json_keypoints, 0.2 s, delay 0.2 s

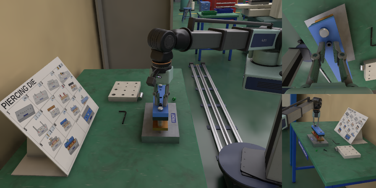R 421 674 146, 0 0 -100, 100 3 0, 19. Base. Camera 175 1352 556, 39 -80 -46, -91 -42 -4
{"arm": {"points": [421.1, 674.2, 265.8, 402.0, 673.8, 145.7, 440.6, 675.0, 145.8]}, "base": [0.0, 0.0, 0.000]}

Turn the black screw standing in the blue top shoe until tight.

{"arm": {"points": [428.7, 678.5, 265.6, 419.2, 661.8, 145.6, 438.0, 695.6, 145.7]}}
